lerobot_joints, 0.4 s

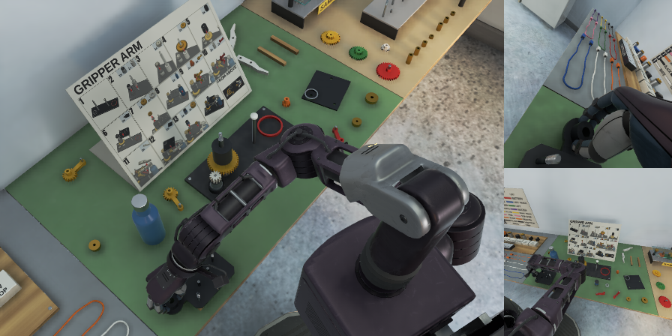R joints 69 -6 -100 98 59 -50 15, 282 252 39, 0 0 -100, -9 100 0, 20, tips 13 22 105, 20 54 105, 5 54 105, -8 35 48, -18 34 43. Torso joints 609. Base. Camera -52 250 1022, 46 -26 -85, -50 -87 0
{"j1.pos": 68.8, "j2.pos": -6.3, "j3.pos": -99.8, "j4.pos": 97.7, "j5.pos": 58.9, "j6.pos": -49.8, "j7.pos": 15.1, "grip.pos": 25, "thumb_x.pos": 12.6, "thumb_y.pos": 21.7, "thumb_z.pos": 104.6, "index_x.pos": 20.2, "index_y.pos": 54.2, "index_z.pos": 105.3, "middle_x.pos": 4.9, "middle_y.pos": 54.5, "middle_z.pos": 105.2, "ring_x.pos": -8.0, "ring_y.pos": 34.6, "ring_z.pos": 48.0, "little_x.pos": -17.9, "little_y.pos": 34.2, "little_z.pos": 43.1, "t1.pos": 609.0, "forward.pos": 0.0, "left.pos": 0.0, "turn_left.pos": 0.0}

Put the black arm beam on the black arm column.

{"j1.pos": 72.3, "j2.pos": -6.4, "j3.pos": -89.3, "j4.pos": 103.1, "j5.pos": 64.1, "j6.pos": -60.5, "j7.pos": 15.3, "grip.pos": 7, "thumb_x.pos": 15.5, "thumb_y.pos": 46.7, "thumb_z.pos": 95.7, "index_x.pos": 18.2, "index_y.pos": 41.1, "index_z.pos": 101.3, "middle_x.pos": 4.9, "middle_y.pos": 43.5, "middle_z.pos": 101.1, "ring_x.pos": -8.8, "ring_y.pos": 35.2, "ring_z.pos": 47.2, "little_x.pos": -17.8, "little_y.pos": 35.0, "little_z.pos": 42.4, "t1.pos": 608.9, "forward.pos": -0.1, "left.pos": -0.1, "turn_left.pos": 0.0}
